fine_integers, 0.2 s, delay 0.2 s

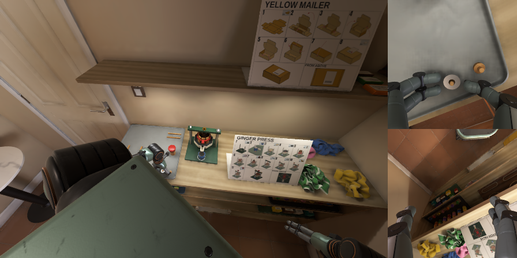R 420 -269 1036, 25 0 -97, 0 100 0, 126, tips 0 -75 146, 12 74 147, -12 74 147. L 258 455 874, 0 0 -100, 9 -100 0, 34, tips 0 26 129, 12 -25 130, -12 -25 131. Base. Head 41 48. Camera 111 53 1705, 50 44 -74, 66 -75 0
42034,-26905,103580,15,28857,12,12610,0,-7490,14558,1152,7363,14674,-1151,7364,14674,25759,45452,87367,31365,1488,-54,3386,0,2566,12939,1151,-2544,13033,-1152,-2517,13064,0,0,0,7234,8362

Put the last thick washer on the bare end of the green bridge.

42040,-26905,103583,14,28848,3,12610,0,-7487,14559,1152,7360,14675,-1152,7360,14675,25773,45437,86571,31375,1478,-50,2331,0,2145,12942,1151,-1803,13029,-1152,-1754,13061,-4,3,-1,7212,8366
